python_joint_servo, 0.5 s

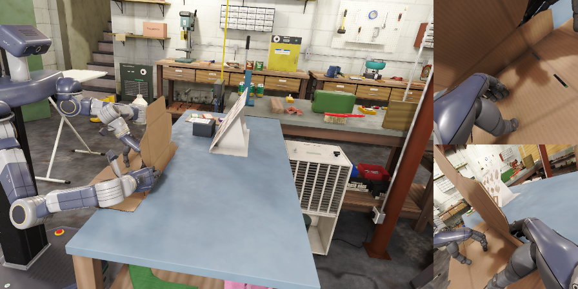R joints 30 54 -25 61 97 -95 3, 540 -127 69, -49 78 -40, 83 55 7, 96, tips 15 -12 123, 22 103 125, 4 106 125, -12 107 122, -28 103 103. L joints 19 82 -77 106 49 -99 78, 468 17 18, -2 -1 -100, -100 0 2, 49, tips 15 -15 125, 21 -78 125, 4 -79 125, -13 -80 122, -27 -82 109. Torso joints 396. Base. Camera 903 -985 575, -9 92 -38, 99 13 7
right.servo_j([0.522, 0.941, -0.442, 1.072, 1.689, -1.661, 0.045])
right.gripper.move(0.096)
right.move_thumb(0.015, -0.012, 0.123)
right.move_index(0.022, 0.103, 0.125)
right.move_middle(0.004, 0.106, 0.125)
right.move_ring(-0.012, 0.107, 0.122)
right.move_little(-0.028, 0.103, 0.103)
left.servo_j([0.325, 1.426, -1.335, 1.843, 0.861, -1.734, 1.354])
left.gripper.move(0.049)
left.move_thumb(0.015, -0.015, 0.125)
left.move_index(0.021, -0.078, 0.125)
left.move_middle(0.004, -0.079, 0.125)
left.move_ring(-0.013, -0.080, 0.122)
left.move_little(-0.027, -0.082, 0.109)
torso.move(0.396)
base.move(0.000, 0.000, 0.000)

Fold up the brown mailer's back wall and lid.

right.servo_j([0.582, 0.836, -0.448, 1.290, 1.617, -1.628, -0.075])
right.move_index(0.021, 0.093, 0.127)
right.move_ring(-0.012, 0.106, 0.122)
right.move_little(-0.028, 0.104, 0.103)
left.servo_j([0.325, 1.415, -1.345, 1.824, 0.872, -1.729, 1.343])
left.gripper.move(0.055)
left.move_thumb(0.015, -0.014, 0.124)
left.move_index(0.021, -0.085, 0.126)
left.move_middle(0.003, -0.083, 0.126)
left.move_little(-0.028, -0.082, 0.109)
